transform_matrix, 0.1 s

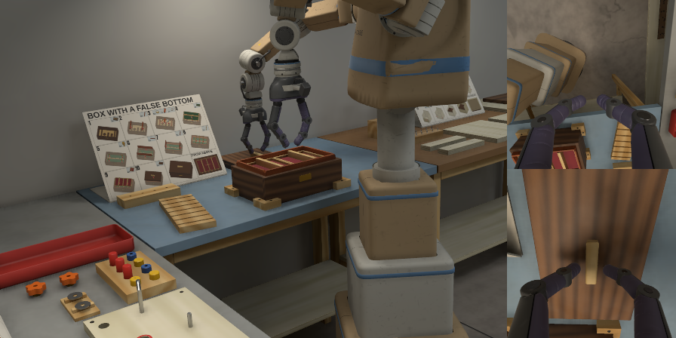R 385 -476 886, 0 0 -100, -84 -55 0, 30, tips 0 -23 146, 0 23 146. L 293 235 1074, -1 0 -100, 89 46 0, 14, tips 0 15 146, 0 -15 146. Base. Camera 349 1550 1381, 3 -96 -27, -100 -1 -7
right matrix: 0.549 -0.836 -0.003 0.385 -0.836 -0.549 0.001 -0.476 -0.002 0.002 -1.000 0.886; gripper: 0.030; thumb: 0.000 -0.023 0.146; index: 0.000 0.023 0.146
left matrix: -0.462 0.887 -0.007 0.293 0.887 0.462 0.003 0.235 0.006 -0.004 -1.000 1.074; gripper: 0.014; thumb: 0.000 0.015 0.146; index: 0.000 -0.015 0.146
base: 0.000 0.000 0.000

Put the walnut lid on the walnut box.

right matrix: 0.548 -0.836 0.000 0.385 -0.836 -0.548 -0.001 -0.478 0.001 0.000 -1.000 0.871
left matrix: -0.462 0.887 -0.006 0.293 0.887 0.462 0.001 0.235 0.004 -0.005 -1.000 1.074; index: 0.000 -0.015 0.147
